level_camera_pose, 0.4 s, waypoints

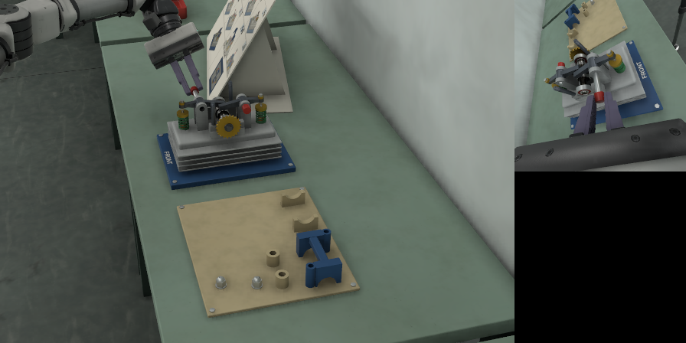R -138 722 1420, 40 66 -64, -91 34 -23, 14. Base. Camera 1695, 0 55 84, 100 1 0
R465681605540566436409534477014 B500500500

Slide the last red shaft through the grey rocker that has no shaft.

R466681604541566437409534477000
